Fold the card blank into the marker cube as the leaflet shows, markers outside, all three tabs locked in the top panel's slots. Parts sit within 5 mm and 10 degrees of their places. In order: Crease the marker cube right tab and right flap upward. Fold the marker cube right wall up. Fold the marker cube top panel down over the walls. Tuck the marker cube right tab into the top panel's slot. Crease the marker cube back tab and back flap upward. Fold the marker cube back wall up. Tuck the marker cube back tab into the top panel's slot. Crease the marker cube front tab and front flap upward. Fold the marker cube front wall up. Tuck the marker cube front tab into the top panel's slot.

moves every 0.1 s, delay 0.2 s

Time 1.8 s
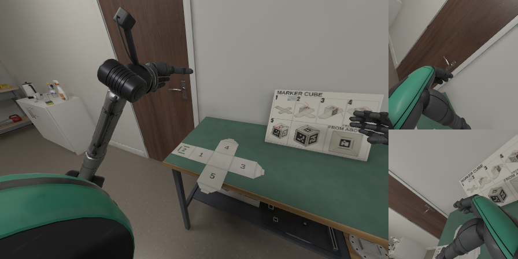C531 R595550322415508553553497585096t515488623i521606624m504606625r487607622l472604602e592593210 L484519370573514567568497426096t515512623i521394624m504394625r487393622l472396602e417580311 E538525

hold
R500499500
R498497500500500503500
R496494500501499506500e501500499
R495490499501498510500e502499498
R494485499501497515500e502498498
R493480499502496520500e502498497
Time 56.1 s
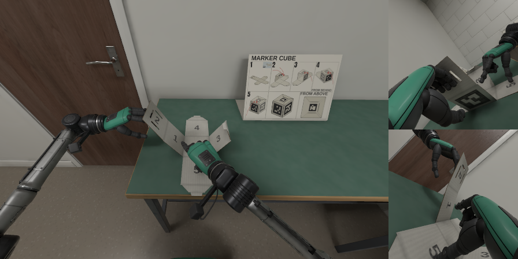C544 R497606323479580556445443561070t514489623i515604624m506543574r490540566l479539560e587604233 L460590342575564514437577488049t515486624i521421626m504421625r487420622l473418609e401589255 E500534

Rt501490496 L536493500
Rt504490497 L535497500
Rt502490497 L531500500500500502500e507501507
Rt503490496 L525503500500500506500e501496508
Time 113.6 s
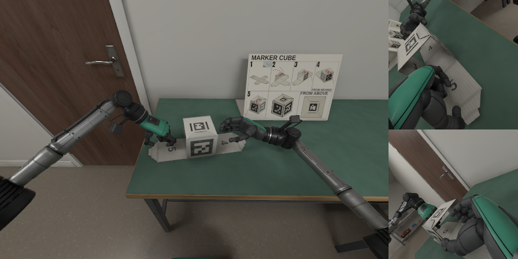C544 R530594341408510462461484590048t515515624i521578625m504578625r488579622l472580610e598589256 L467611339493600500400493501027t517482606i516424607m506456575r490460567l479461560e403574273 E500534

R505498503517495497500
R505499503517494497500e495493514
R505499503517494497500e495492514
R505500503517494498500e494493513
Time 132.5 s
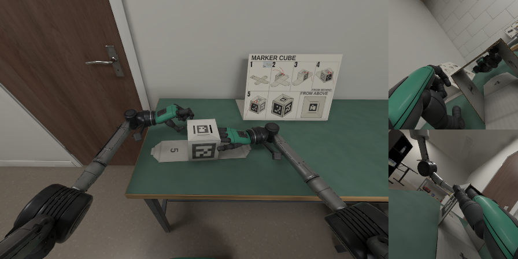C544 R520613334428568489433427489018t556604574i527643597m504630619r485626613l464616593e586591265 L494600361578561512439579490027t517482606i516423607m506456575r490460567l479461560e427589275 E500534

hold
R500499499 L507501499500505500500
L513502499500511500500
R501500500 L517502499501514500500
R501501501 L516502498500513500500
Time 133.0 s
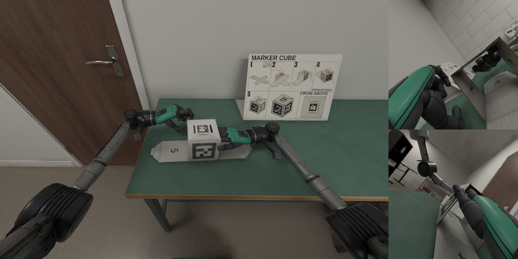C544 R520613334428568489433427489018t556604574i527643597m504630619r485626613l464616593e586591265 L495601361578561510439579492027t517482606i516423607m506456575r490460567l479461560e428588276 E500534

R500500502 L510501496500508501500
R499500502 L503499494
R499500502 L499499494
R499499502 L499499495
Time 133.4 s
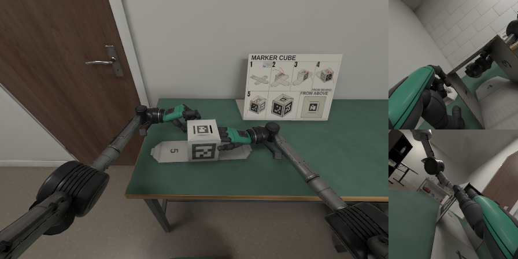C544 R520613334428568489433427489018t556604574i527643597m504630619r485626613l464616593e586591265 L501601359579561497439579503027t517482606i516423607m506456575r490460567l479461560e436580284 E500534

R500499502 L500500497
R500500502i499501500 L501500497
Ri497499502
Ri495499502 Li500501501
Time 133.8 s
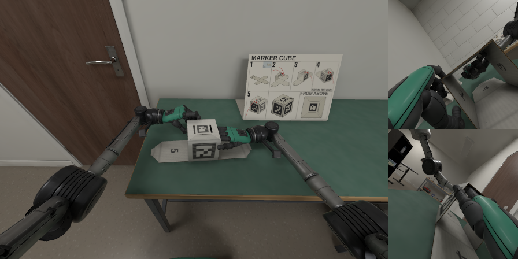C544 R520613335428568489433427489018t556604574i528643597m504630619r485626613l464616593e585590266 L501601357579562497438579503027t517482606i516423607m506456575r490460567l479461560e434582283 E500534

Ri493499502
Ri492500500
Ri491500499
R500499501i495505493
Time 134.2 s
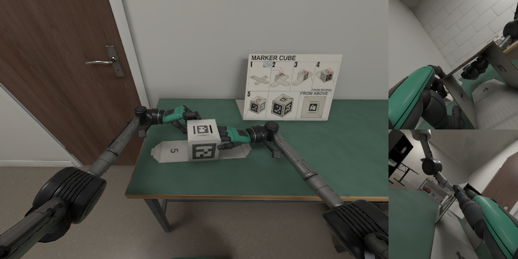C544 R520613335428568489433427488018t556604574i528643598m504630619r485626613l464616593e585590266 L501601357579562496438579503027t517482606i516423608m506456575r490460567l479461560e434583282 E500534

R500500502i496505493
Ri499505493 L501500498
R500499502i501505493
Ri502505493
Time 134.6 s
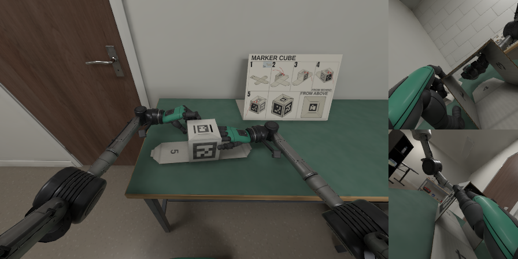C544 R520613336428568489433427488018t556604574i525644597m504630619r485626613l464616593e585590267 L501601357579562496438579502027t517482606i516424608m506456575r490460567l479461560e434583282 E500534

R499499501i502505493
Ri501505493 L501501498
Ri500504493 Li500500499
Ri498504493
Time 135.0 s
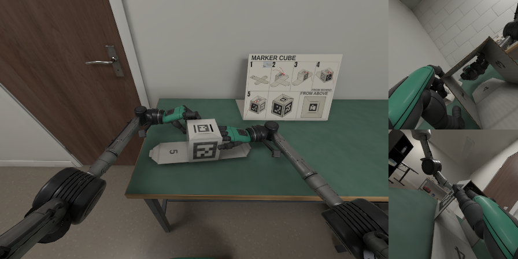C544 R520613336428568489433427488020t557603574i528647593m504630619r485626613l464616593e585590267 L501601357579562496439579502027t517482606i516424608m506456575r490460567l479461560e434583282 E500534

L500500499
hold
L500500500
R500499499 L500500501
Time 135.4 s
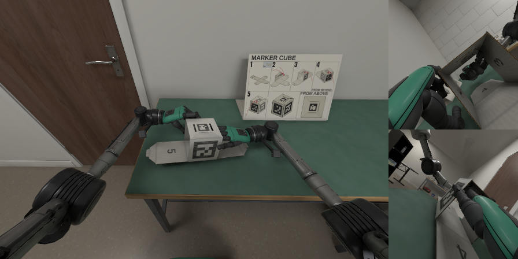C544 R520613336428568489433427489021t557603574i529649590m504630619r485626613l464616593e585590267 L501601356579562496438579503027t517482606i516424607m506456575r490460567l479461560e434583282 E500534

R500500498 L500500502
R500501497i498498504 L500500502
R500501497 L500499503i500501501
R501502498i500497504 L500499504
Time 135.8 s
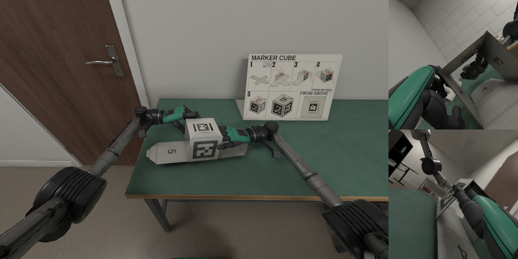C544 R520613336428568489433427489021t556604574i528649590m504630619r485626613l464616593e585590267 L501601357579562496438579503027t517482606i516424607m506456575r490460567l479461560e434583282 E500534

R501503498i500496504 L500499505i500500501
R500504498i500497503 L499500506i500499500
R500504499 L499499505
R500504499 L500499503
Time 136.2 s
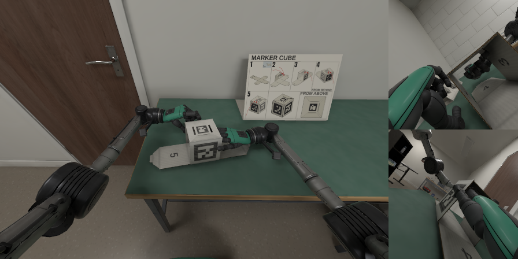C544 R520614335428568489433427489018t556604574i527644596m504630619r485626613l464616593e585591266 L501602359579562496438579503027t517482606i516424608m506456575r490460567l479461560e436581284 E500534

L500500502
R500501500
hold
hold
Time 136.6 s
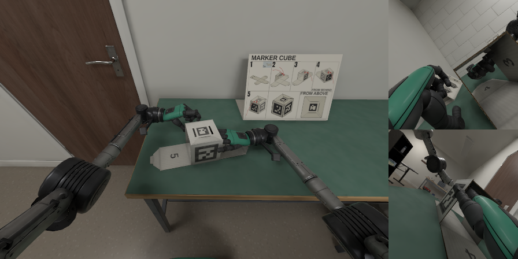C544 R520616334428568489433427489018t556604574i527643597m504630619r485626613l464616593e585591265 L501601360579562496438579503027t517482606i516423608m506456575r490460567l479461560e437579286 E500534

hold
R506499499 L494499498
R515499500 L487499497
R527499503 L480499496
R537499506 L476499494
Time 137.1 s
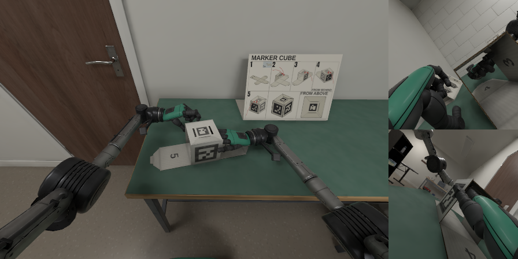C544 R521616334428568489433427489018t556604574i527643597m504630619r485626613l464616593e585591265 L500601360579562496438579503027t517482606i516423608m506456575r490460567l479461560e436579285 E500534

R544498508 L474499494
R543496509499500500500 L474499494
R527492508493501501500 L476500491500498499500
R508490506487503501500e502492507 L479499489500495499500e476514480
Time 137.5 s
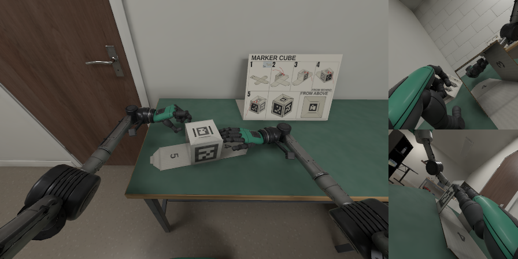C544 R536616337427568489433427489018t556604574i527643597m504630619r485626613l464616593e588588267 L491601358579562497438579503027t517482606i516423608m506456575r490460567l479461560e430581283 E500534

R498488504484504502500 L486499487500493500500
R498488504483505503500 L493499486499492500500
R497488504483505503500 L498500486499491500500
R498488504483505503500 L501500487500491499500
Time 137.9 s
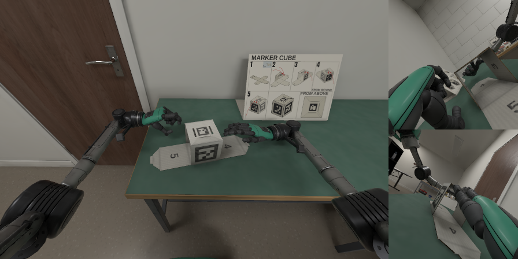C544 R542611339425564481435425503018t556604574i527643597m504630619r485626613l464616593e589584270 L482601354579562502438579499027t517482606i516423608m506456575r490460567l479461560e421587274 E500534

R498489504483505503500 L502499488501492499500
R497489504483505503500 L501499489500493500500
R496489503483505503500 L501499491500494500500
R497490503483505503500 L500499494500496499500
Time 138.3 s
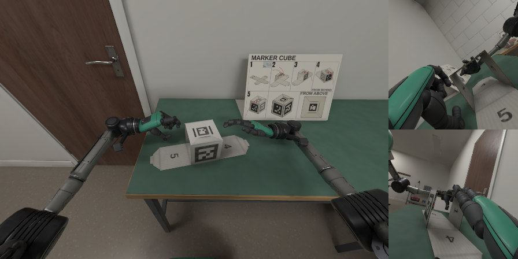C544 R541606341421554472439426527018t556604574i527643597m504630619r485626613l464616593e589584270 L482601349578562512439579491027t517482606i516423608m506456575r490460567l479461560e415594263 E500534

R497491504483505503500 L501499497500498499500
R496492504483505504500
R496492503483505504500e505502494
R496493503483505503500
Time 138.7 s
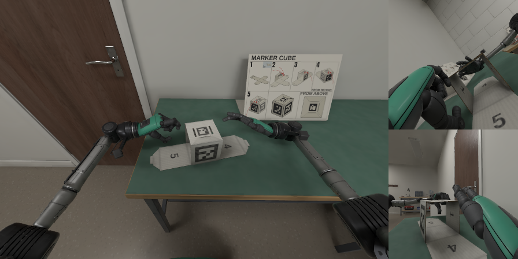C544 R540602342417543465445433550018t556604574i527643597m504630619r485626613l464616593e590586268 L482600346577561517440579487027t517482606i516423608m506456575r490460567l479461560e413596258 E500534

R495494502483505503500 L500500499
R494496502483505503500
R494496502483505503500
R494497502483505504500
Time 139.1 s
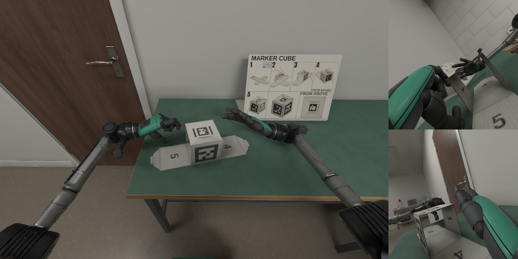C544 R538598343412529461452446569018t556604574i527643597m504630619r485626613l464616593e591587265 L482601346577561517440579487027t517482606i516423608m506456575r490460567l479461560e413596258 E500534

R494498502483505504500
R494498502483505503500
R493498502483504503500
R492499501483504503500
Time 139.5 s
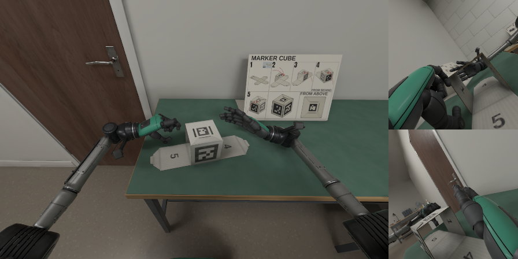C544 R535596344409514462459464584018t556604574i527643597m504630619r485626613l464616593e593589261 L482601346577561517440579487027t517482606i516423608m506456575r490460567l479461560e413596257 E500534

R492500501483505503500e509500490
R493499501483505503500
R494499501484505503500
R495499501486504502500
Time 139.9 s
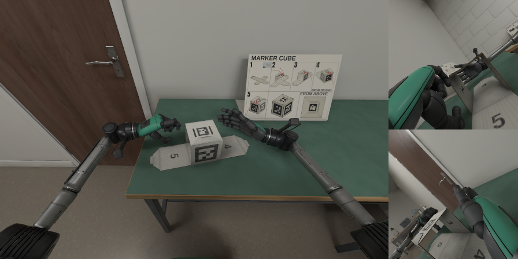C544 R531595345406501466466485593018t556604574i527643597m504630619r485626613l464616593e595590257 L482601346577561517440579487027t517482606i516423608m506456575r490460567l479461560e413596257 E500534

R495499501490503502500
R496499500493502502500
R498499500496502501500
hold
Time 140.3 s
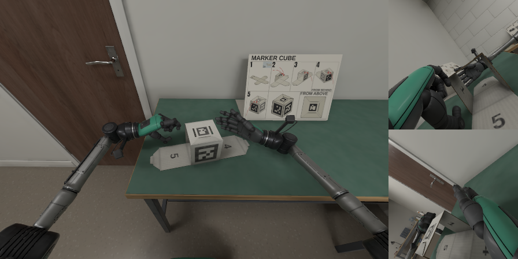C544 R529595346404491472472504596018t556604574i527643597m504630619r485626613l464616593e598590254 L482601346577561517440579487027t517482606i516423608m506456575r490460567l479461560e413596257 E500534

hold
hold
Rt524478509i498495507m500510495r499508495l499502499
Rt524478510
Rt523477508i498494507
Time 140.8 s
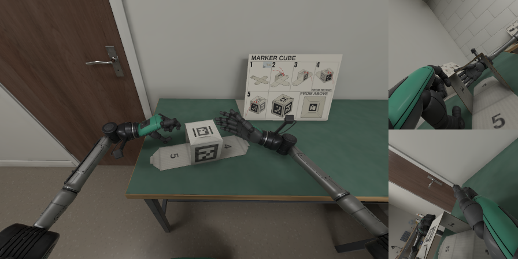C544 R529594346404489474473507596018t556604574i527643597m504630619r485626613l464616593e598590253 L482601346577561517440579487027t517482606i516423608m506456575r490460567l479461560e413596257 E500534

Rt518475506i498489510
Rt513475508i498488510m500500499
Rt511475506i499487510
Rt506472508i499488508
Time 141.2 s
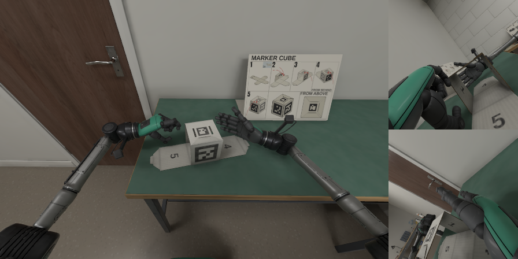C544 R528594346404490474473507596045t583577585i524635606m504640615r484634608l463618592e598590253 L482601346577561517440579487027t517482606i516423608m506456575r490460567l479461560e413596257 E500534

Rt501473509
Rt499475508
Rt497475507
Rt497476504
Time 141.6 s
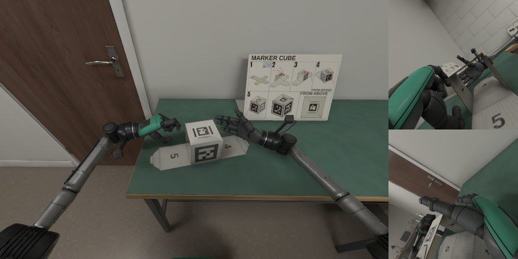C544 R528594346404489474473507596070t594544595i523619618m504639614r484634608l463618592e598590253 L482601346577561517440579487027t517482606i516423608m506456575r490460567l479461560e413596257 E500534

Rt495474504
Rt502475494
Rt489476503
Rt486484506
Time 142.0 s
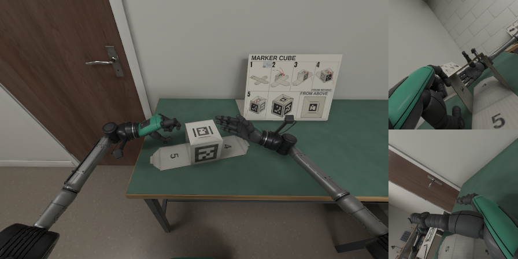C544 R528594346404489474473507596096t589514603i522617619m504639614r484634608l463618592e598590253 L482601346577561517440579487027t517482606i516423608m506456575r490460567l479461560e413596257 E500534

Rt486491508
Rt485495508
Rt482496508
Rt481497508
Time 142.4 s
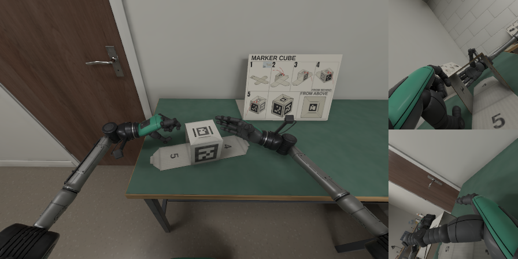C544 R528594346404489474473507596096t577490607i522617619m504639614r484634608l462617592e598590253 L482601346577561517440579487027t517482606i516423608m506456575r490460567l479461560e413596257 E500534

Rt480499507
Rt478499506
Rt477500505
Rt474501504
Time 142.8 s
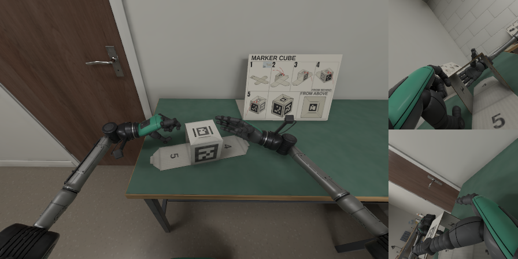C544 R528594346404489474473507596096t557486616i522617619m504639614r484634608l463617592e598590253 L482601346577561517440579487027t517482606i516423608m506456575r490460567l479461560e413596257 E500534

Rt480501502
hold
R499500499
R492501499
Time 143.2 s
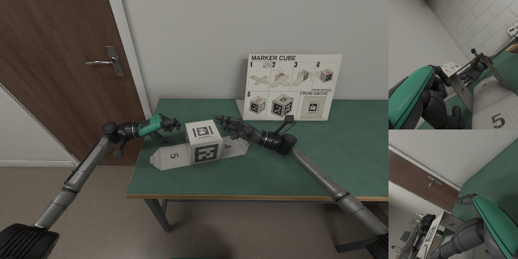C544 R528594346404489474473507596096t524487623i522617619m504639614r484634608l463617592e598590253 L482601346577561517440579487027t517482606i516423608m506456575r490460567l479461560e413596257 E500534

R485502499
R485502498
R489502498
R494501499
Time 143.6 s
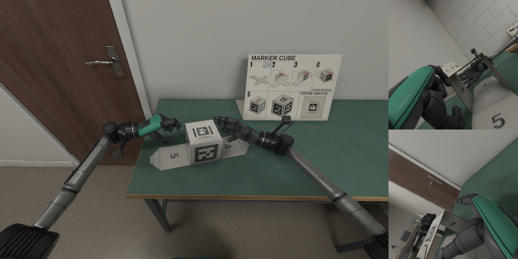C544 R525595346404489474473507596096t519487623i522617619m504639614r484634608l463617592e597591254 L482601346577561517440579487027t517482606i516423608m506456575r490460567l479461560e413596257 E500534

R498500500
hold
hold
R492500499501500500500
R483500498502500500500
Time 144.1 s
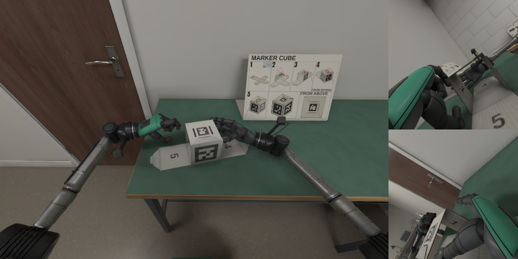C544 R522596345404489474473507596096t519487623i522617619m504639614r484634608l463617592e596592254 L482601346577561517440579487027t517482606i516423608m506456575r490460567l479461560e413596257 E500534

R476500496502500501500
R474499494503500501500
R475499494e494504500
R479499495
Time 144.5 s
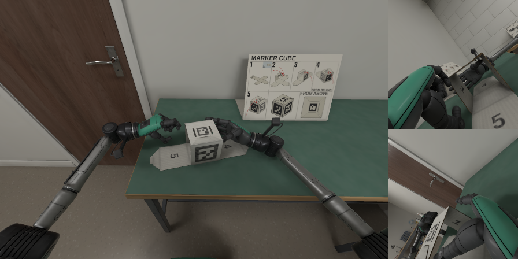C544 R516596345404489474473504596096t519487623i522617619m504639614r484634608l463617592e594593254 L482601346577561517440579487027t517482606i516423608m506456575r490460567l479461560e413596257 E500534

R487498496
R494496497
R499495499
R500496500
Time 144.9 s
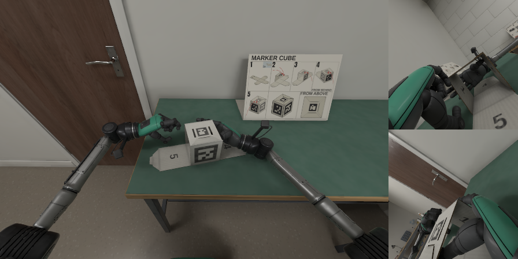C544 R508595342404489473473503596096t519487623i522617619m504639614r484634608l463617592e591595254 L482601346577561517440579487027t517482606i516423608m506456575r490460567l479461560e413596257 E500534

hold
hold
hold
Rt500502501i499485506
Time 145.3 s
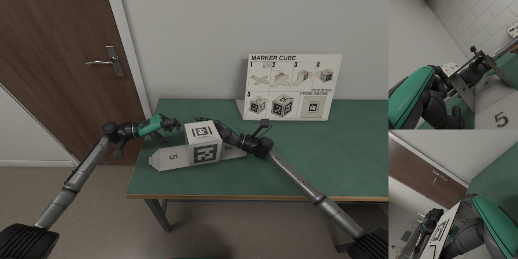C544 R507594342404490474473503596096t519487623i522617619m504639614r484634608l463617592e592594254 L482601346577561517440579487027t517482606i516423608m506456575r490460567l479461560e413596257 E500534

Ri499487505
Ri499488504
Rt501500500i499494502
hold
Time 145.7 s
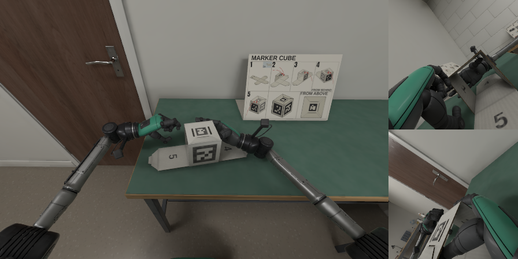C544 R507594342404490474473503596096t519488623i522605624m504639614r484634608l463617592e592594254 L482601346577561517440579487027t517482606i516423608m506456575r490460567l479461560e413596257 E500534

hold
hold
Ri500499500
hold
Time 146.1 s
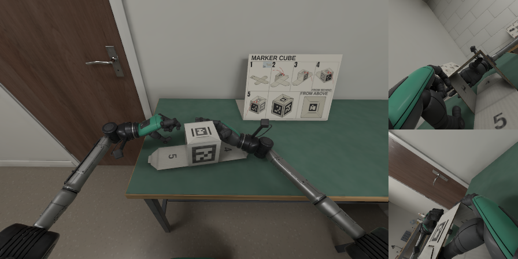C544 R507594342404490474473503596096t519488623i521600626m504639614r484634608l463617592e592594254 L482601346577561517440579487027t517482606i516423608m506456575r490460567l479461560e413596257 E500534

hold
Rt500499500i502517494
Ri502518493
Ri502516493
Ri501507496
hold
